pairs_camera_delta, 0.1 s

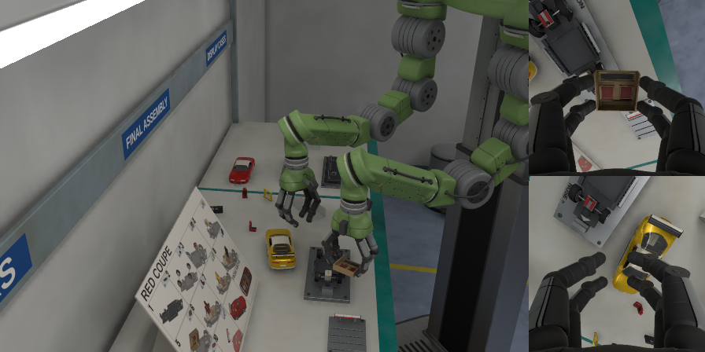R 92 112 1508, 6 92 40, -87 24 -43, 26, tips 18 -21 146, 18 21 147, -18 21 147, -18 -21 147. L 202 207 1345, 0 89 46, 80 27 -53, 54, tips 18 35 147, 18 -35 147, -18 -35 147, -18 35 147. Base. Camera 875, 0 -90 -44

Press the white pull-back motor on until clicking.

R: position x=-24 y=-22 z=+41 rotation rx=+0.8 ry=+12.8 rz=+9.2 grip=+1 thumb thumb_x=+0 thumb_y=+0 thumb_z=+0 index index_x=+0 index_y=+0 index_z=+0 middle middle_x=+0 middle_y=+0 middle_z=+0 ring ring_x=+0 ring_y=+0 ring_z=+0 | L: position x=-19 y=-14 z=+43 rotation rx=+0.7 ry=-14.1 rz=-7.1 grip=-3 thumb thumb_x=+0 thumb_y=-1 thumb_z=+0 index index_x=+0 index_y=+1 index_z=+0 middle middle_x=+0 middle_y=+1 middle_z=+0 ring ring_x=+0 ring_y=-1 ring_z=+0 | base forward=+0 left=+0 turn_left=+0.0
